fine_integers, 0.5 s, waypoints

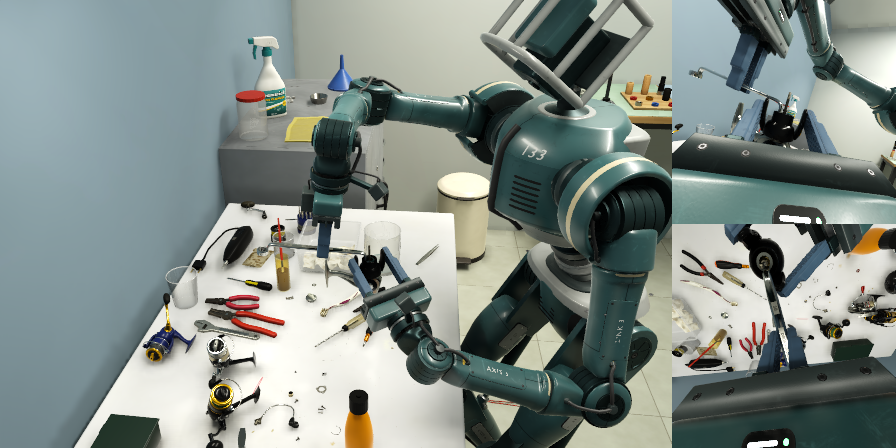R 506 48 1035, 12 -3 -99, 26 97 0, 12. L 426 71 1009, 23 -87 43, -97 -21 9, 56. Base. Camera 691 967 1609, -19 -85 -49, -97 23 -2
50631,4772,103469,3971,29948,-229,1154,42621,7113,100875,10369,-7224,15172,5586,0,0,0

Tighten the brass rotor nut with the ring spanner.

50664,4207,102451,5065,30878,-79,0,42530,7107,100886,10347,-7231,15160,4639,5,0,2
